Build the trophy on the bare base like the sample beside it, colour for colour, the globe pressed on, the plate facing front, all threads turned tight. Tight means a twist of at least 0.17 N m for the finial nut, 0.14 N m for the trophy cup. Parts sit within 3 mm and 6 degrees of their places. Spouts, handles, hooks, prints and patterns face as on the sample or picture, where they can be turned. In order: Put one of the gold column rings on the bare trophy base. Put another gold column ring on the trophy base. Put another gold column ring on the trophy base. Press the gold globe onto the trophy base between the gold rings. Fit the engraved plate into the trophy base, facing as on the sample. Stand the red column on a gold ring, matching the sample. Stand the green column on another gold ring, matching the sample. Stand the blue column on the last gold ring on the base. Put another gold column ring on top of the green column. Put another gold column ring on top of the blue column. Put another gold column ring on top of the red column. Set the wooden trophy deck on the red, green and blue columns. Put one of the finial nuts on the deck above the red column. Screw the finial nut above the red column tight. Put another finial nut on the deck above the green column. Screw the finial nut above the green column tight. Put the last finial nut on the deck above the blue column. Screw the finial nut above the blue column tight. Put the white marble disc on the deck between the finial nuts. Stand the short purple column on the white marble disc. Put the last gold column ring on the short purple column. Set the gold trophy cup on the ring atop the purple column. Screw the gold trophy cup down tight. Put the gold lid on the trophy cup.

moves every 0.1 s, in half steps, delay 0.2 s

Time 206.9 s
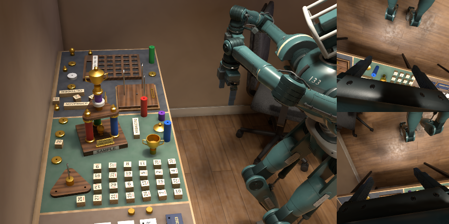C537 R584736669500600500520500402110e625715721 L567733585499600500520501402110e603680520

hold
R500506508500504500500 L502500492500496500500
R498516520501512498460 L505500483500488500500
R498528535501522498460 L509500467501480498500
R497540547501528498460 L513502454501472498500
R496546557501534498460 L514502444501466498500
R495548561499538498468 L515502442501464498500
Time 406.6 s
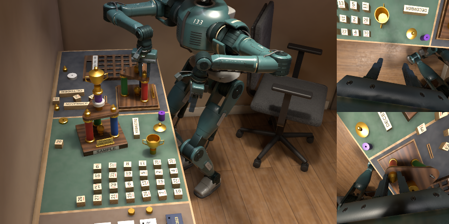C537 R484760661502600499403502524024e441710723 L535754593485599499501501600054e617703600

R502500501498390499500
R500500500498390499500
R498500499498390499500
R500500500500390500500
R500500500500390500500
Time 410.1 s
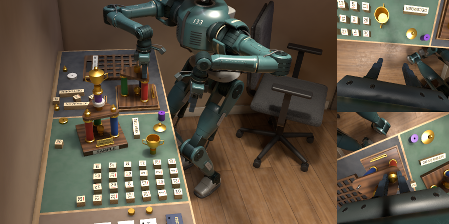C537 R484760661502600499489500401024e441713723 L535754593485599500501501600054e617703600

R500500500502612499495e499490502
R500500500502610501500
R500500500502610501500
R499500502502610499500
R499502502502610499500
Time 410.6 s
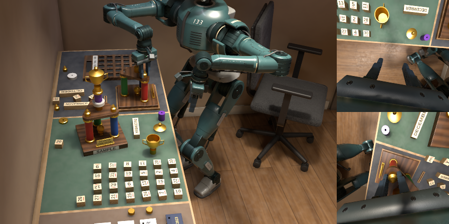C537 R484760661502600499410501456024e441712723 L535754593485599500501501600054e617703600

R501502502502596499510
R501500502502520499507
R500500500500438500500
R501498498498398499500
R500500500498392499500
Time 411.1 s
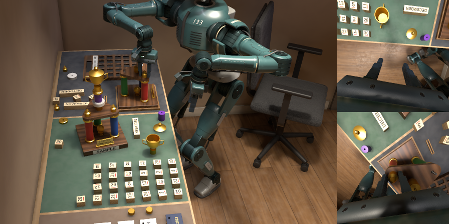C537 R484760661502600500401502511031e441711723 L535754593485599499501501600054e617703600

R500500500498390499500
R500500500498390499500
R500500500498390501500
R500500500498390501500
R500500500499390502500
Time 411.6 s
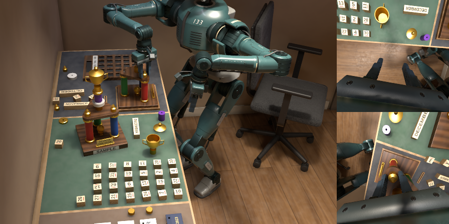C537 R484760661502600499445501417031e441713723 L535754593485599500501501600054e617703600

R500500500500404500489
R500500500500480500500
R500500500500560500500
R500500500502602501500
R500500500502612499500e499488502
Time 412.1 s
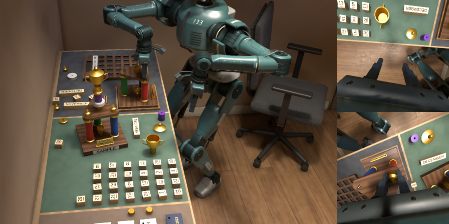C537 R484760661502600499489500401025e441714723 L535754593485599500501501600054e617703600

R500500500502610499495
R500500500502608501500
R500500500502610501500
R500500500502612499500
R499500502502612499500
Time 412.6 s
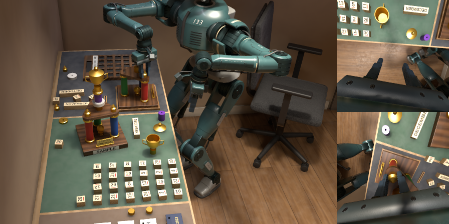C537 R484760661502600499406502465024e441711723 L535754593485599500501501600054e617703600

R499500502502594499510
R502500501500520500507
R502500501500440500500
R500500500500398500500
R498500499498390499500
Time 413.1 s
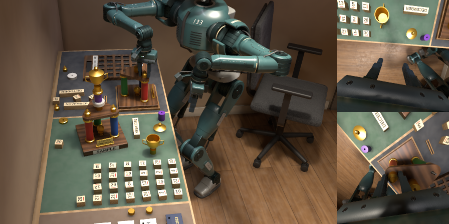C537 R484760661502600499401502512031e441711723 L535754594485599500501501600054e617703600

R500500500498390499500
R500500500498390499500
R500500500498390499500
R500500500498390499500
R500500500498390501500
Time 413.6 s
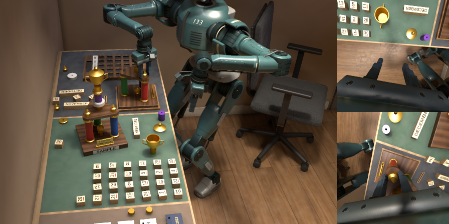C537 R484760661502600499436501423031e441713723 L535754593485599500501501600054e617703600

R500500500498404501489
R500500500500480500500
R500500500502560501500
R500500500502602501500
R500500500502610499500
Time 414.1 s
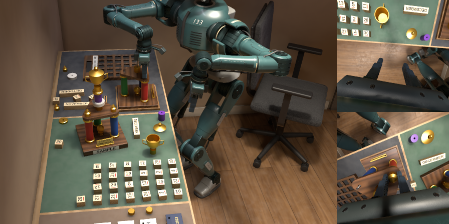C537 R484760661502600499489499401024e441714723 L535754593485599500501501600054e617703600

R500500500502610499495e499488502
R500500500502610499500
R500500500502610499500
R500500500502610499500
R500500500502610499500
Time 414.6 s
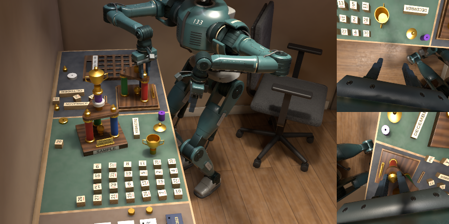C537 R484760661502600499406502465024e441712723 L535754593485599500501501600054e617703600

R500500500502602499500
R502500501502566499500
hold
R502500501500504500500
hold
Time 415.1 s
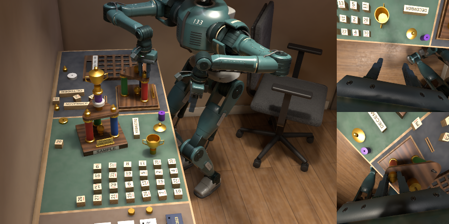C537 R484760661502600500406502533024e441711723 L535754593485599500501501600054e617703600

hold
R502500501500454500510
R502500501498410499507
R500500500498390499500
R498500499498388499500
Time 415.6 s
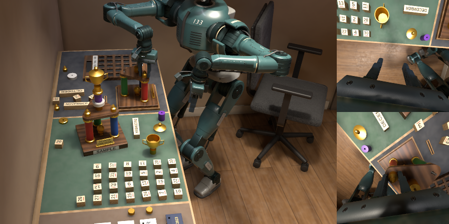C537 R484760661502600499400502493031e441711723 L535754593485599500501501600054e617703600

R500500500498388501500
R500500500498390501500
R500500500498390499500
R500500500498390499500
R500500500498390499500
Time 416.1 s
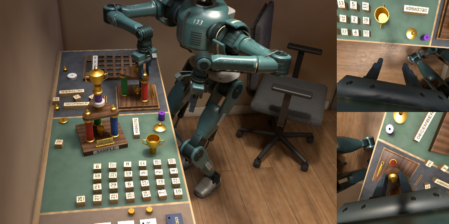C537 R484760661502600499444501417031e441713723 L535754593485599500501501600054e617703600

R500500500499406502489
R500500500500480500500
R500500500500560500500
R500500500502600501500
R500500500502610501500
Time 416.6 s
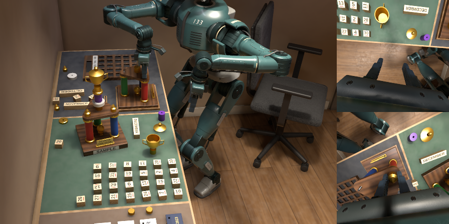C537 R484760661502600499480500402025e441714723 L535754593485599500501501600054e617703600

R500500500502610499495e499490502
R500500500502610499500
R500500500502610499500
R500500500502610499500
R500500500502610499500
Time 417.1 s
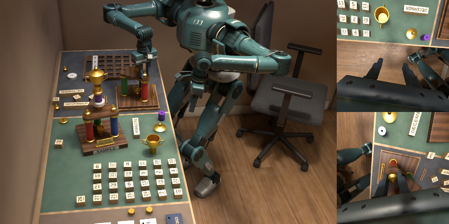C537 R484760661502600499406502465024e441712723 L535754593485599500501501600054e617703600

R500500500502594499510
R502500501500522500507
R500500500500440500500
R500500500498398499500
R500500500498392499500
